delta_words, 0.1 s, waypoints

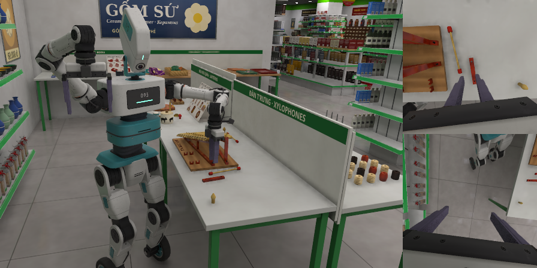R -394 292 1139, 0 100 0, 97 0 26, 128. L 74 629 1504, 0 100 1, 38 1 -93, 34. Base. Camera 739, 1 31 95, 100 -2 0

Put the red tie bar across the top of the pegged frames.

R right 1 ccw 1 L left 4 down 25 near 9 tipnear 1 B500500500
